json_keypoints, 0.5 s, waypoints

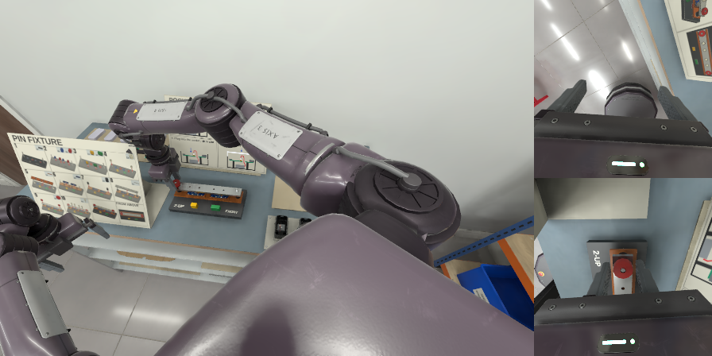R 642 -179 93, 0 0 -100, 62 -79 0, 38. L 621 129 106, 0 0 -100, 0 -100 0, 110. Base. Head -49 52. Camera 107 -58 681, 40 -47 -79, -76 -65 0
{"right": {"points": [642.4, -179.2, 213.5, 624.3, -156.4, 93.6, 659.9, -201.9, 93.4]}, "left": {"points": [621.5, 128.5, 226.2, 621.2, 63.7, 106.2, 621.2, 193.7, 106.3]}, "base": [0.0, 0.0, 0.000], "head": [-0.864, 0.903]}

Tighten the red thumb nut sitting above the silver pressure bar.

{"right": {"points": [641.4, -179.3, 213.3, 612.9, -177.0, 93.2, 670.5, -182.1, 93.4]}, "left": {"points": [621.3, 128.6, 226.3, 621.2, 63.7, 106.2, 621.1, 193.7, 106.4]}}
